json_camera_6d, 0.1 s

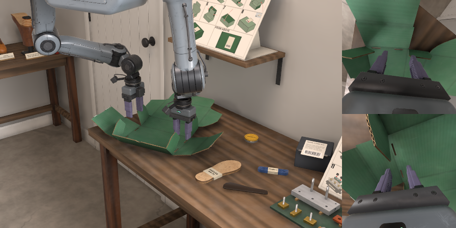R 46 80 1739, 1 91 42, -82 -23 52, 42. L -154 -12 1852, 2 90 44, 56 -37 74, 60. Base. Camera 850, 0 -91 -42
{"right": {"position": [0.046, 0.080, 1.739], "rotation": [-0.566, 0.349, -0.747, -0.825, -0.230, 0.517], "gripper": 0.042}, "left": {"position": [-0.154, -0.012, 1.852], "rotation": [-0.829, -0.235, 0.508, 0.559, -0.374, 0.740], "gripper": 0.060}, "base": [0.000, 0.000, 0.000]}

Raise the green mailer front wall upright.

{"right": {"position": [0.046, 0.085, 1.738], "rotation": [-0.567, 0.349, -0.746, -0.824, -0.232, 0.517], "gripper": 0.002}, "left": {"position": [-0.157, -0.003, 1.851], "rotation": [-0.826, -0.232, 0.514, 0.564, -0.345, 0.751], "gripper": 0.060}, "base": [0.000, 0.000, 0.000]}
